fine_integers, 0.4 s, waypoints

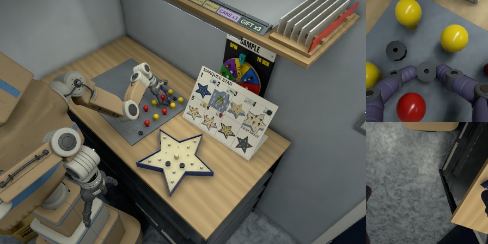R 347 -21 318, 0 0 -100, 0 100 0, 126, tips 0 -74 146, 0 74 147. L 210 704 24, 53 11 -84, 20 -98 0, 20, tips 0 18 147, 0 -19 147. Base. Camera 718 -253 1158, -25 58 -77, 91 41 1
34658,-2081,31799,11,-31402,29,12610,0,-7439,14612,0,7365,14673,21015,70412,2441,-29400,-2997,-8722,2046,0,1826,14669,0,-1880,14731,0,0,0

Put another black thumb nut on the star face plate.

34665,-2011,31807,7,-31403,26,12610,0,-7436,14613,0,7361,14675,21101,70356,3526,-29450,-3017,-8713,297,0,443,14101,0,173,13910,-6,21,1
